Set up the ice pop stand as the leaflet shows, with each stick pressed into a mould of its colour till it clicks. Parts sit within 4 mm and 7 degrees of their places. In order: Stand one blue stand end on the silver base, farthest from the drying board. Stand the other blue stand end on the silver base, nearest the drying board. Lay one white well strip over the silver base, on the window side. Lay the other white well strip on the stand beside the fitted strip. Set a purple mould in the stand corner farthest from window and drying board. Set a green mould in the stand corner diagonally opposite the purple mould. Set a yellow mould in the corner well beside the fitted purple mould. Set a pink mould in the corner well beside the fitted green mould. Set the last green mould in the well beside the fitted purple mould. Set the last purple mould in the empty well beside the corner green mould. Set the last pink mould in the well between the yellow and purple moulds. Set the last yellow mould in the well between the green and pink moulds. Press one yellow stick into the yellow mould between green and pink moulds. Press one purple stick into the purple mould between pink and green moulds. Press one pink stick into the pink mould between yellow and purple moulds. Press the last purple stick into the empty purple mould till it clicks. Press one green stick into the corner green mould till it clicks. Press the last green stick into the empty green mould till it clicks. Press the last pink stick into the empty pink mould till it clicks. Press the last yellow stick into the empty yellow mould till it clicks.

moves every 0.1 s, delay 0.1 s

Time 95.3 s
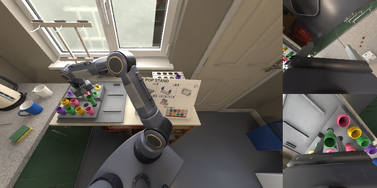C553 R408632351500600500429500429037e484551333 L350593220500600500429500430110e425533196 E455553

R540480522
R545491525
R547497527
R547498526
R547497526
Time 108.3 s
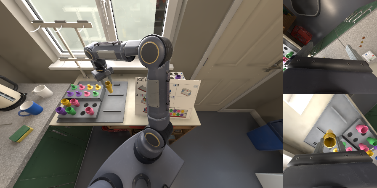C553 R447616365500600500429500430037e515538327 L350593220500600500429500430110e425533196 E455553

R547497526
R547497525
R546497525
R547497526
R547498526
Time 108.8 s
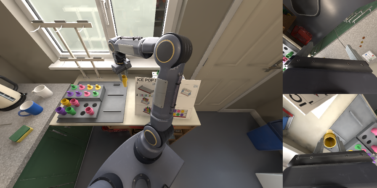C553 R473614380500600500429500430037e525536324 L350593220500600500429500430110e425533196 E455553

R547498525
R546497525
R547497525
R547497525
R546497525500501500500
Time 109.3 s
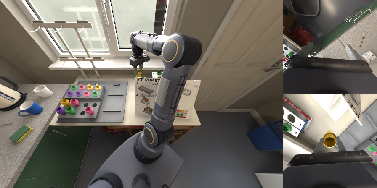C553 R496613393500600500429500430037e529537324 L350593220500600500429500430110e425533196 E455553

R546498525
R547498525
R546497525e507511515
R546497525
R547498525
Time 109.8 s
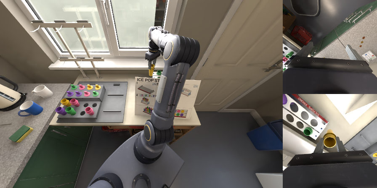C553 R523612408500600499428499430037e532543333 L350593220500600500429500430110e425533196 E455553

R546498525
R542498523
R534498518
R522498510
R511498504
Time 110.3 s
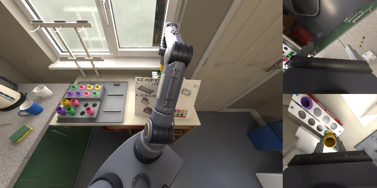C553 R545611420500600499429499430037e535552343 L350593220500600500429500430110e424533196 E455553

R503499501
R500499499
hold
B499499500
B494495500
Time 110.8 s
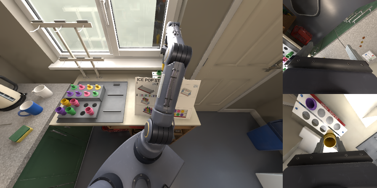C553 R547611421500600500428500430037e536552344 L350593220500600500429500430110e425533196 E455553

R501499499 B485486501
B474476501
B466468501
B460463501
B459462502
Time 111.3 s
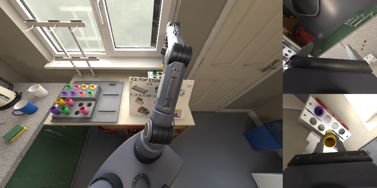C553 R547611421500600500428500430037e537552343 L351593220500600500429500430110e426533196 E455553

B459463502
B464467501
B472473501
B481481501
B491492500
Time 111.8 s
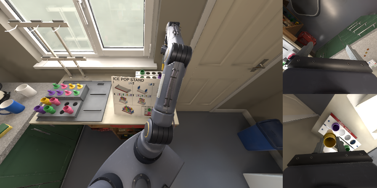C553 R546611421499600500428499430037e535552344 L350592220500600500429500430110e424533196 E455553

hold
hold
hold
hold
hold
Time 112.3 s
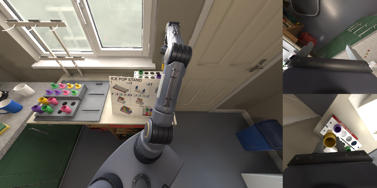C553 R547611421500600500428500430037e536553344 L350593221500600500429500430110e425533196 E455553

hold
hold
R496503503
R490508507
R484514512
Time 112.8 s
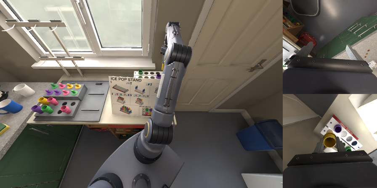C553 R546612422500600500428500430037e535553344 L350593221500600500429500430110e424533196 E455553

R480517515
R484514513
R489509508
R495504503501500500500
hold
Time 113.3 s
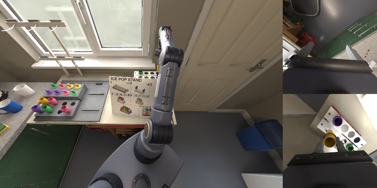C553 R537620429500600500428500430037e532559351 L350593220500600500429500430110e425533196 E455553

hold
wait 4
R500499498
hold
hold
hold
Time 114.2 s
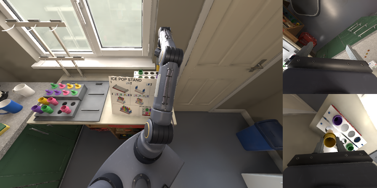C553 R537620429500600500429500430037e532559351 L350593220500600500429500430110e425533196 E455553

R502508498
R503518498
R503524499
R502527499
R501528499
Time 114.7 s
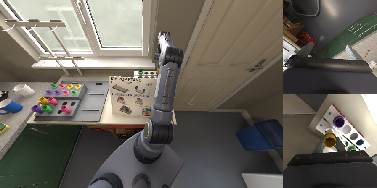C553 R538628429500600500429500430037e532560351 L350593220500600500429500430110e424533196 E455553

R500528498
R500526498
R500522499
R501516499
R501512499
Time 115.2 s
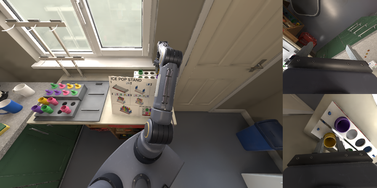C553 R538643429500600500429500430037e533562353 L350593220500600500429500430110e424533196 E455553

hold
hold
hold
R500499498500500500515
hold
hold
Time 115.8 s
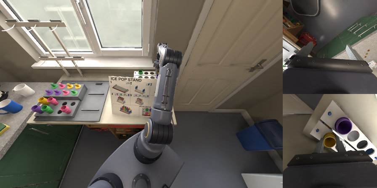C553 R538645429500600500428500430038e533563354 L350593220500600500429500430110e425533196 E455553

hold
hold
hold
R500494499
R500484499
R494473498
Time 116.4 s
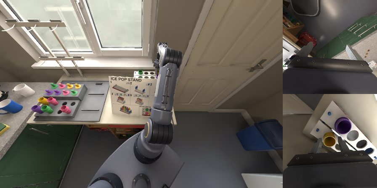C553 R538642428500600500428500430052e533562353 L350593220500600500429500430110e424533196 E455553

R483466495
R468470491
R456486487
R450497486
R447499485
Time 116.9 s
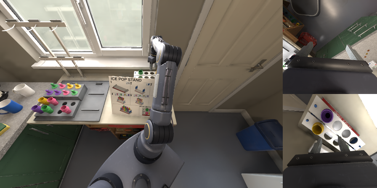C553 R519631424500600500429500430052e526555348 L350593220500600500429500430110e425533196 E455553

R449499485
R448499486
R447499485
R448499485
R448499486
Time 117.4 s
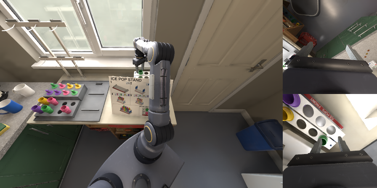C553 R490631417500600500428500430052e516552345 L350593220500600500429500430110e425533196 E455553

R448500486
R448499486
R448499486
R447499485
R449500486
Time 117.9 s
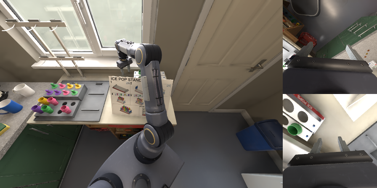C553 R464631410500600500428500430052e506553346 L350593220500600500429500430110e425533196 E455553

R449499486
R448499485
R450500483
R450500481
R452500478
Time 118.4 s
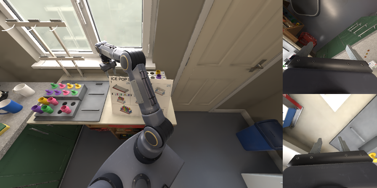C553 R435631402500600500428500430052e489559345 L350593220500600500429500430110e425533196 E455553

R453501473
R456501469
R458501466
R462501463
R465501461
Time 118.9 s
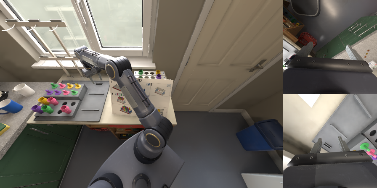C553 R410632386500600500428500430052e474565340 L350593220500600500429500430110e425533196 E455553

R468502458
R471502456
R472502456
R473503455
R477502461
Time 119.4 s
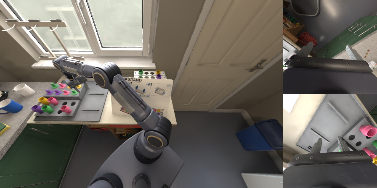C553 R390634360500600500428500430052e461565328 L350593220500600500429500430110e425533196 E455553

R484501472
R491500484
hold
hold
hold
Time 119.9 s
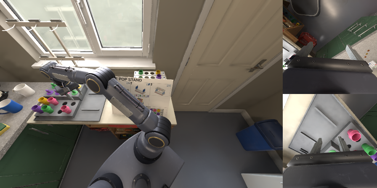C553 R385634352500600500428500430052e458566324 L350593220500600500429500430110e425533196 E455553

hold
hold
R502500501
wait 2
R502499500
hold
B501501500
B506506500
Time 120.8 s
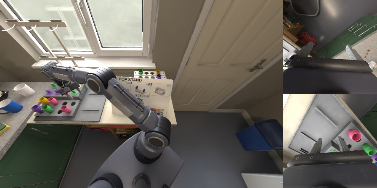C553 R385634352500600500429500430052e458566324 L350593220500600500429500430110e425533196 E455553

B516515499
R499500500500499500500 B528525499
B536533499
B539536499
B537535499
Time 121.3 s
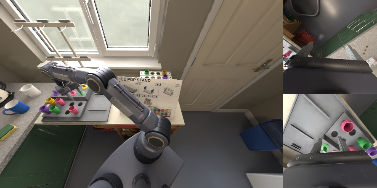C553 R385634352500600500429500429052e459567324 L350593221500600500429500430110e425533196 E455553

B533532499
R504498499 B525524499
B515513499
hold
B501501500
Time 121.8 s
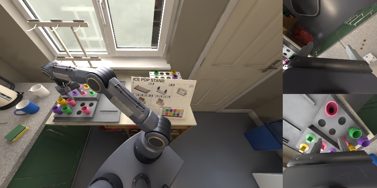C553 R386634352500600500429500429052e461566324 L351593220501600500429501430110e428533196 E455553

B501501500
B502502500
B503503500
B503503500
B503503500
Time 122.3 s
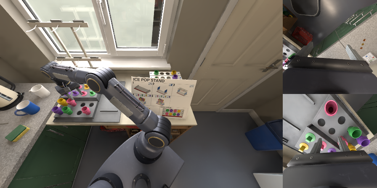C553 R385634352500600500429500429052e459566324 L350593220500600500429500430110e426533196 E455553

B504504500
B505505500
B506505500
B506505500
B506506500
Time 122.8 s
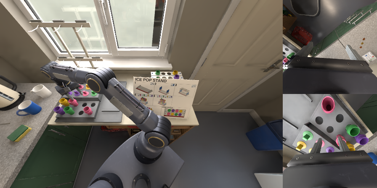C553 R385634352500600500429500429052e459566324 L350593220500600500429500430110e426533196 E455553

B507506499
B507506499
B507507500
B508507500
B508507500
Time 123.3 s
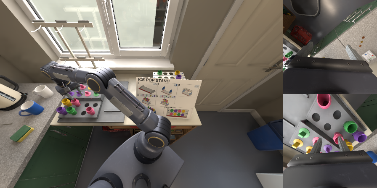C553 R385634352500600500429500429052e459566324 L350593220500600500429500430110e426533196 E455553

B508508500
B508508500
B508507500
B507507499
B507507499
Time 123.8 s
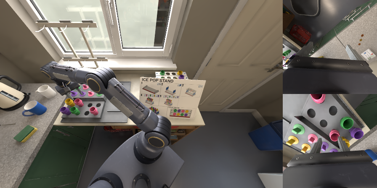C553 R385634352500600500429500429052e459566324 L350593220500600500429500430110e425533196 E455553

B507507500
B507506500
B507506500
B507506500
B506506500
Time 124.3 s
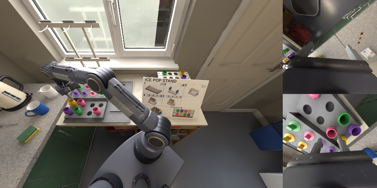C553 R385634352500600500429500429052e458566324 L350593220500600500429500430110e425533196 E455553

B505505500
B505504500
B504504500
B504504499
B503503499
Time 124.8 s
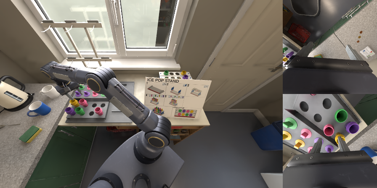C553 R385634352500600500429500429052e458566324 L350593220500600500429500430110e425533196 E455553

B502502500
B502502501
hold
hold
hold
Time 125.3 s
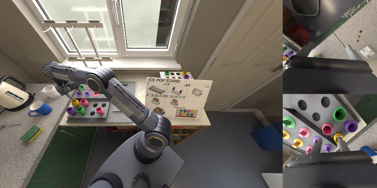C553 R385634352500600500429500429052e459566324 L350593220500600500429500430110e425533196 E455553

hold
hold
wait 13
R507504498
R512509495
R513515495
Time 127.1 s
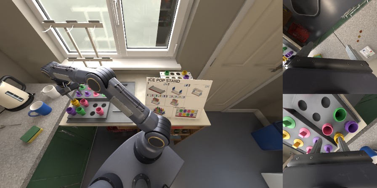C553 R386635352500600500429500429052e459565324 L350593220500600500429500430110e425533196 E455553

R512520496
R508522498
R503520499
R501517500
R502512500
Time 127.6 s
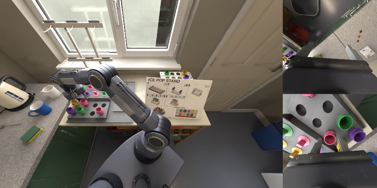C553 R390646350500600500429500429052e461563325 L350593220500600500429500430110e425533196 E455553

R502505500
hold
R501499500500500500460
R501500500500500500460
R501500500500500500460
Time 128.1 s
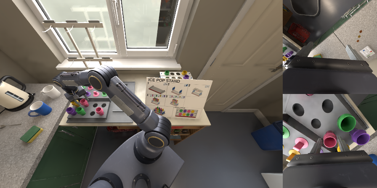C553 R390649350500600500429500430052e461565325 L350593220500600500429500430110e425533196 E455553

R502499500
hold
R501499500500500500460
R501499500
hold
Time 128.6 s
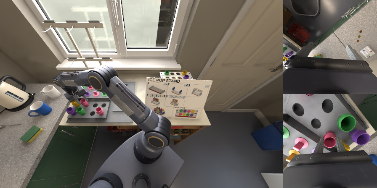C553 R390649350500600500429500430037e460565325 L350593220500600500429500430110e425533196 E455553

hold
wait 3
R502489500
R502477500
R501463500
R502454500
